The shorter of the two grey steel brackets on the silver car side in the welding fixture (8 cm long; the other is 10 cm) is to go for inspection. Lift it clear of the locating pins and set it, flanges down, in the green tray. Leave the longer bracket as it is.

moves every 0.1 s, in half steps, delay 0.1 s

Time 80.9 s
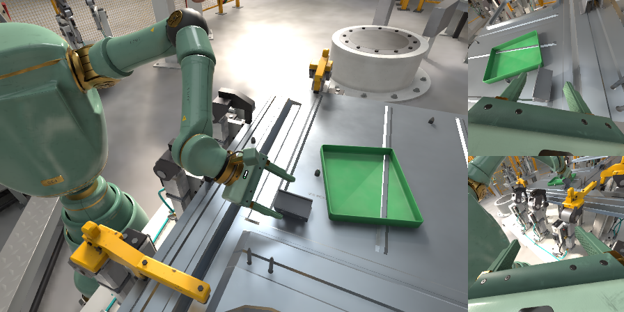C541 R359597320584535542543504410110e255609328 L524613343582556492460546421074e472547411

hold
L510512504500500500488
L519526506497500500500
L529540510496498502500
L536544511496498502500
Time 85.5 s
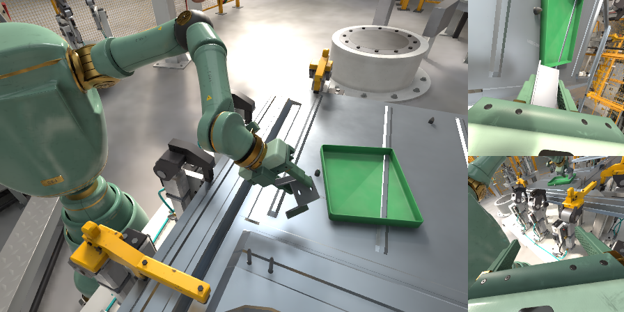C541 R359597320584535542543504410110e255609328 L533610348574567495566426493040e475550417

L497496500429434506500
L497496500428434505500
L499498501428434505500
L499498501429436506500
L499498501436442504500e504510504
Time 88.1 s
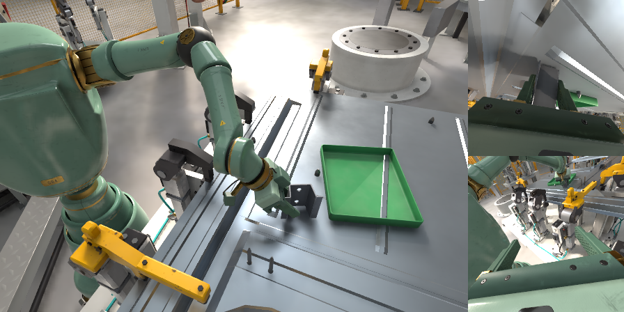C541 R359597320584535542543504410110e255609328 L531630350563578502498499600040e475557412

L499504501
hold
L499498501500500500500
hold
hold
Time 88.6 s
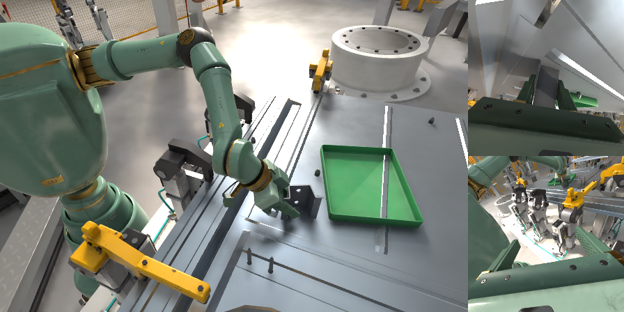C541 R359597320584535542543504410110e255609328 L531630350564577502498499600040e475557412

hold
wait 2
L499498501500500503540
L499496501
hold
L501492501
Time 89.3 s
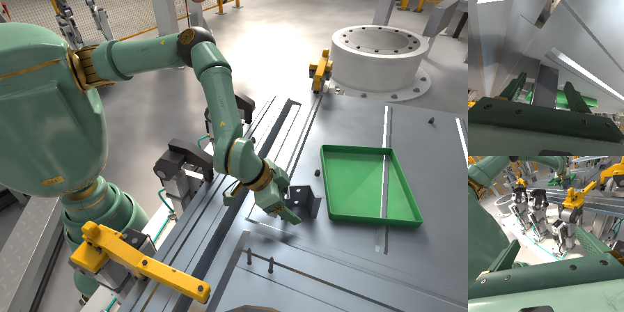C541 R359597320584535542543504410110e255609328 L531630350563578502498499600080e476557412

L501478501
L500460500
L499444501
L500434500
L500446500500508500500
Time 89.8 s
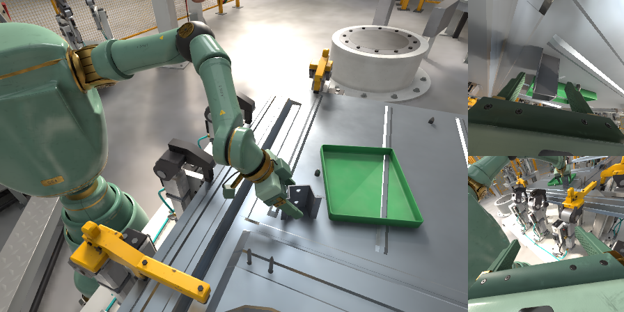C541 R359597320584535542543504410110e255609328 L531620350563578502498500600080e475552414

L500464497500516500500
L500478497500524500500
L500484497500532500500
L500486497500536500500
L501488499500536500500
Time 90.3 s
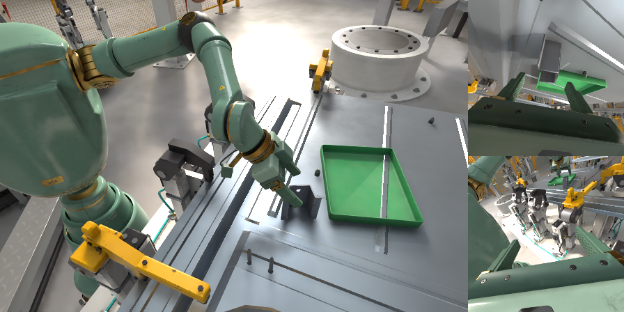C541 R359597320584535542543504410110e255609328 L531612349561578488520499598080e477552424

L503490500500536500500
L503492503499534501500
L503492503499534501500
L502496504500536500500
L502496504500536500500
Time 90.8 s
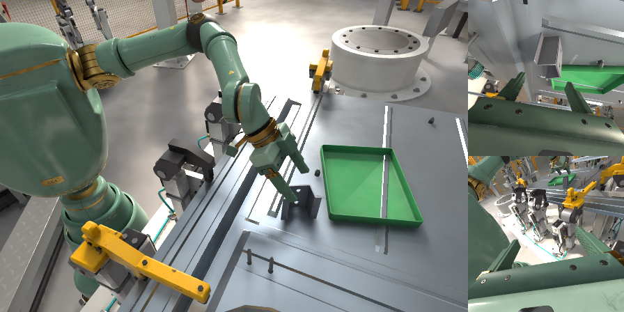C541 R359597320584535542543504410110e255609328 L532610350552579467554499584080e479558435

L502496504500536500500
L502496504500536500500
L502496504500534503500
L502496504500534503500
L502498507500536500500
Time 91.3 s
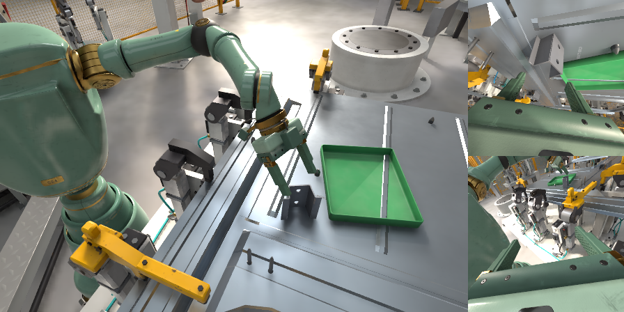C541 R359597320584535542543504410110e255609328 L533609350538580454577500564080e479562441

L502498507500536500500
L500498506501536501500
L500498506500536500500
L502498507500536500500
L502498510500536500500
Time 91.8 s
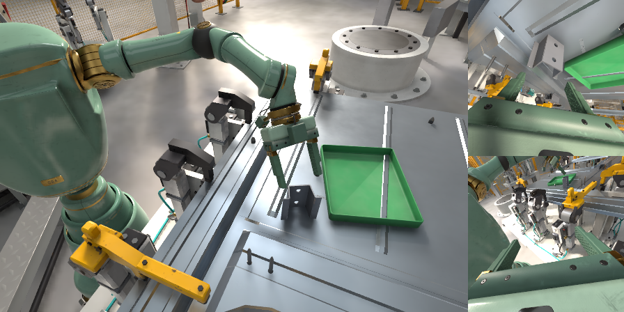C541 R359597320584535542543504410110e255609328 L533609352520580444594500534080e479564441

L500498508500534500500
L502498510501534501500
L503498511500532500500
L502498507500520500500
hold
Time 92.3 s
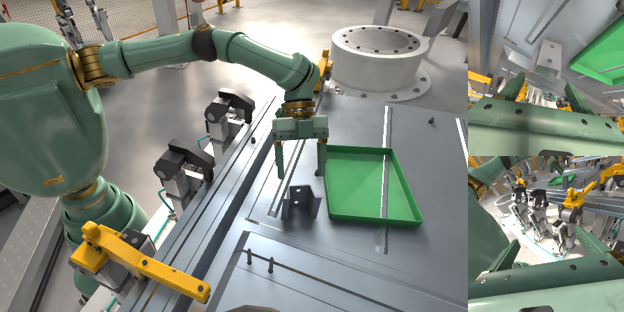C541 R359597320584535542543504410110e255609328 L534609355501581441600501503080e480564436

hold
L499518499499502499500
L500540494499504499500
L499560489497504497500
L499570486497506497500
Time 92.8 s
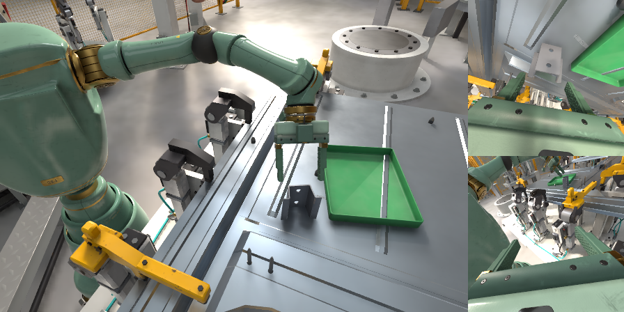C541 R359597320584535542543504410110e255609328 L533617353500580440600500499080e480566434

L498560490
L500542494
L500524497
L499512499500500497460
L500506500500500497460
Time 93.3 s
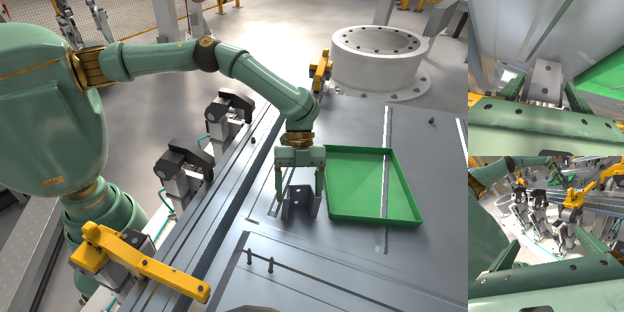C541 R359597320584535542543504410110e255609328 L533628351499580440600499497080e480569431

L500502500500500500460
L500502500500500500490
L500502500500500500490
L499502501501500501490
hold
hold
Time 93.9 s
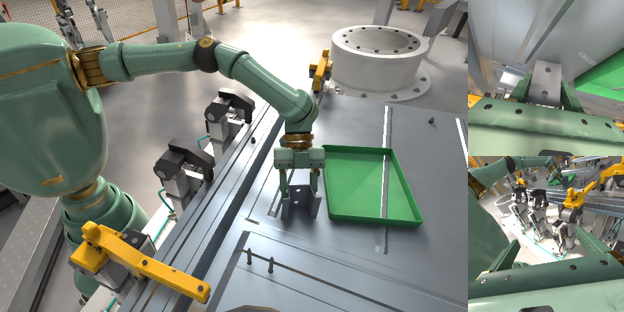C541 R359597320584535542543504410110e255609328 L533628351500580440600498497056e480569431

hold
L500486500
L500470500
L499446499
L499432501499500499500
L497440503
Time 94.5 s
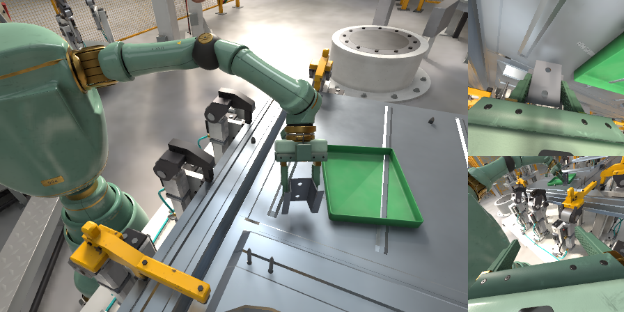C541 R359597320584535542543504410110e255609328 L533618351500580440600499497056e480566432

L499458501
L500476500
hold
hold
hold
L512494508505510491500
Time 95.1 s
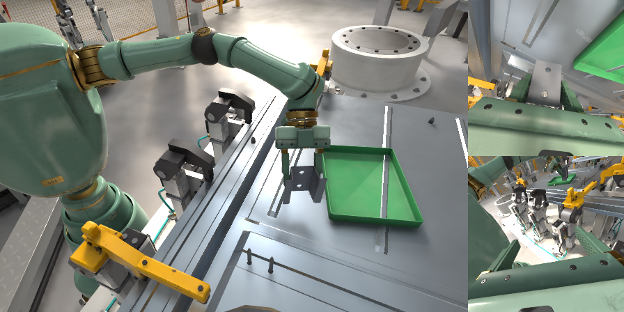C541 R359597320584535542543504410110e255609328 L533613351500580440600499497056e480564433

L525490514512518481500
L528488514516522477500
L528490514516522474500
L528492514514522475500
L528494514516522474500
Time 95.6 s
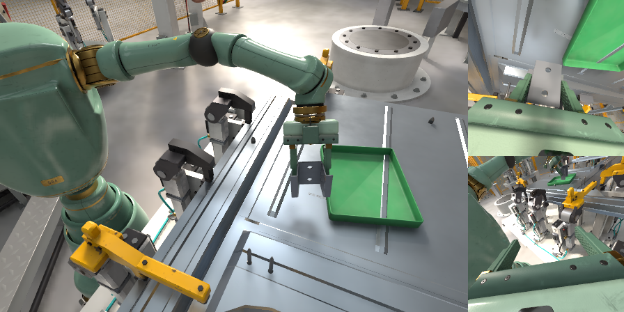C541 R359597320584535542543504410110e255609328 L541611355506587451595480476056e479562425

L526496513517522475500
L525494512517524475500
L525494512516524474500
L525496514516522474500
L523498513514522475500
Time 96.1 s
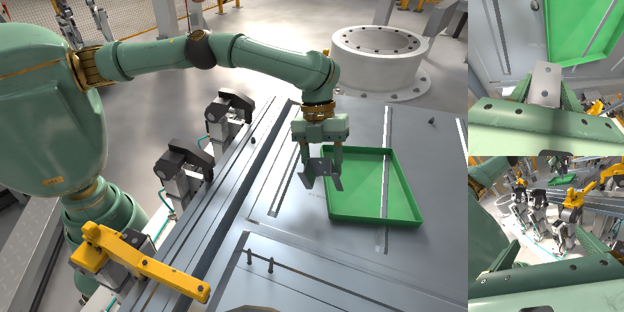C541 R359597320584535542543504410110e255609328 L547610358516591463582466453056e478561419

L523498510514522475500
L525498512517522475500
L523498513517524475500
L522498512516524474500
L523498510514522475500
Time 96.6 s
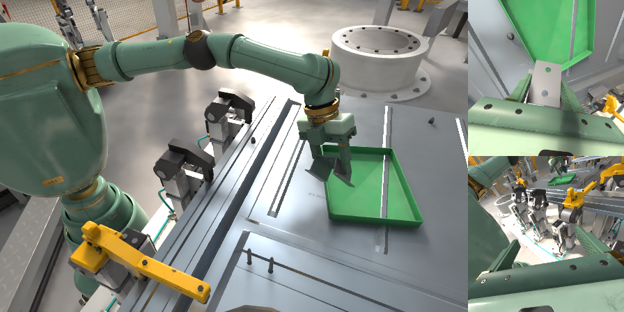C541 R359597320584535542543504410110e255609328 L555611362532591473557459429056e478561419

L523500510514522475500
L522500512516522474500
L522500512516522474500
L523500510516524477500
L523502510516524477500
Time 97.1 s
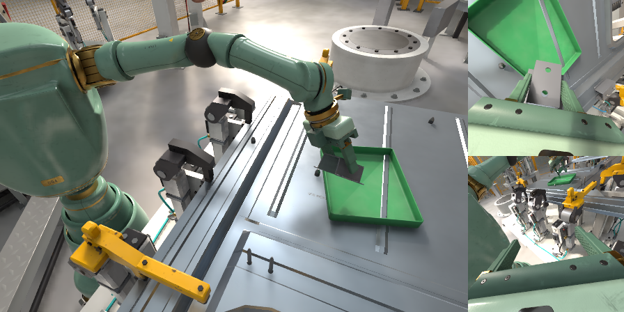C541 R359597320584535542543504410110e255609328 L562611365547585478530461413056e478561421

L522502509516522474500
L522502509516522474500
L522502509514522475500
L522504509514522475500
L523504510516524474500
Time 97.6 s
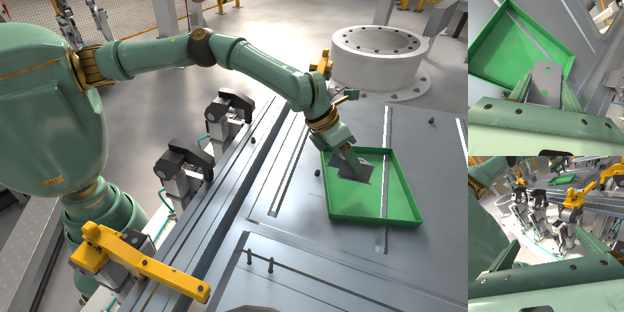C541 R359597320584535542543504410110e255609328 L567613366560577479504471404056e479562425

L523506510517524475500
L523506510516522477500
L524508509514522475500
L526510510516522474500
L525512512516522477500e501504499
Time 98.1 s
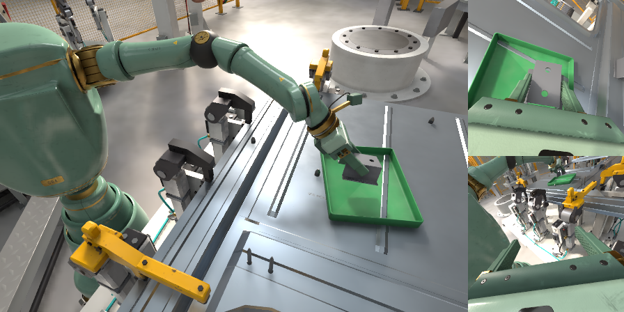C541 R359597320584535542543504410110e255609328 L574616369572565475477489403056e480565427

L522510509512518481500
L512504505505510488500
hold
hold
hold
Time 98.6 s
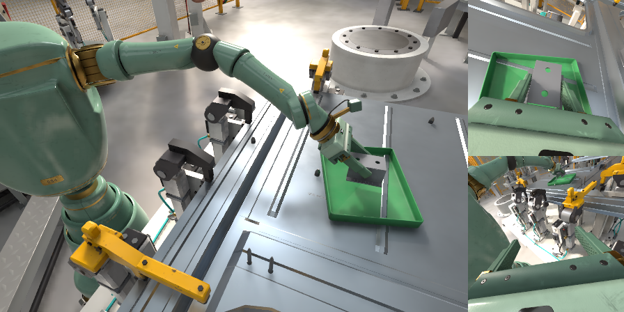C541 R359597320584535542543504410110e255609328 L578618370576558472466499406056e480566426

L489508506504498498500
L481524512507498498500
L482538511506498500500
L488546508506498500500
L494538503e501506482
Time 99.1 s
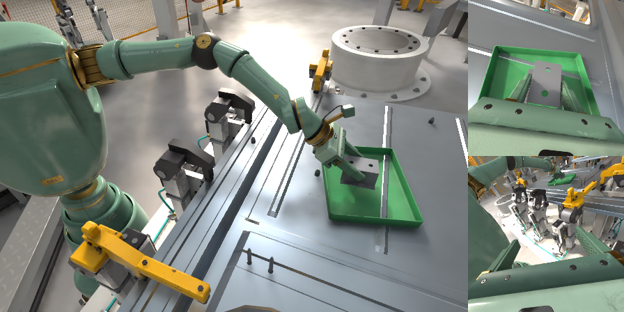C541 R359597320584535542543504410110e255609328 L575626372577559476467504406056e480567427

L497522500e499500483
L499512501
L497510503
L497512503
hold
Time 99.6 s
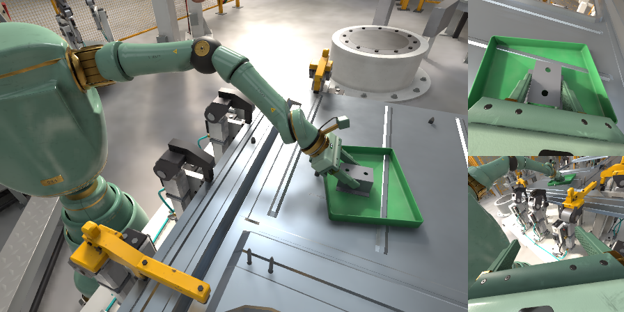C541 R359596320584535542543504410110e255609328 L575629372578558476467506406056e480567424

L499512501499500504500
hold
hold
L500506503499500504520
L500502503
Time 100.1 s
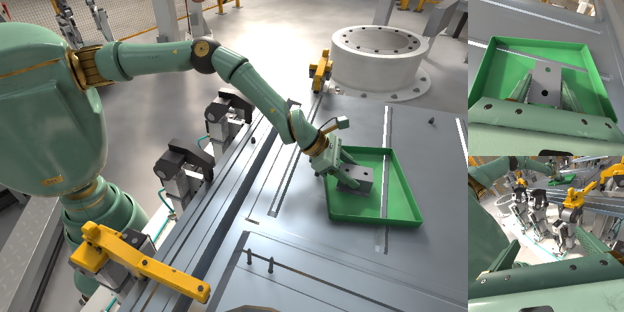C541 R359597320584535542543504410110e255609328 L575629372578558476467506406056e480567424

L500500503
L497492503
L496474502
L499456501
L490432505
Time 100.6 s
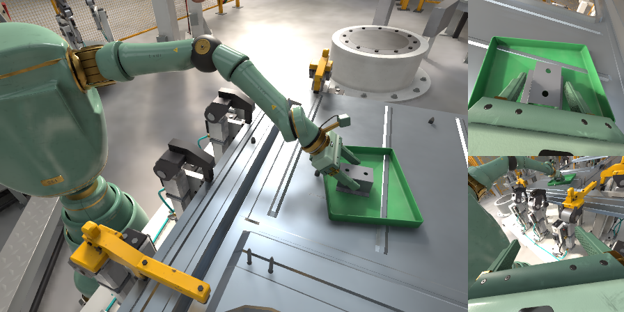C541 R359597320584535542543504410110e255609328 L575626372577559476467505406076e480565427

L478414509
L458414516
L446424521
L454446518
L468468511501500499500
